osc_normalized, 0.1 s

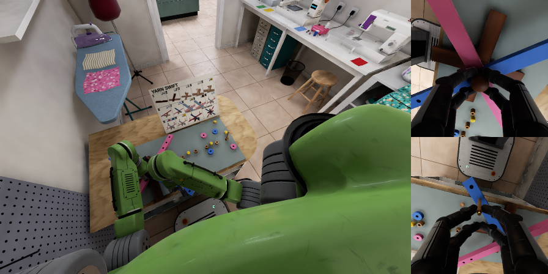R 277 26 161, 2 0 -100, -26 97 -1, 4, tips 18 -10 146, 18 10 146, -18 6 145, -18 -5 145. L 407 160 104, 0 -1 -100, 95 32 0, 8, tips 19 13 147, 18 -12 146, -18 -10 145, -18 10 146. Base. Camera 93 -28 815, 47 -21 -86, -42 -91 0

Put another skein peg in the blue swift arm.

[0.002, 0.000, -0.001, 0.000, 0.001, -0.007, 1.00, 0.000, -0.031, 0.013, 0.000, 0.050, 0.022, 0.000, 0.041, 0.019, 0.000, -0.041, 0.019, 0.000, 0.000, 0.000, 0.000, 0.000, 0.000, 1.00, 0.000, 0.000, 0.000, 0.000, 0.000, 0.000, 0.000, 0.000, 0.000, 0.000, 0.000, 0.000, 0.000, 0.000, 0.000]
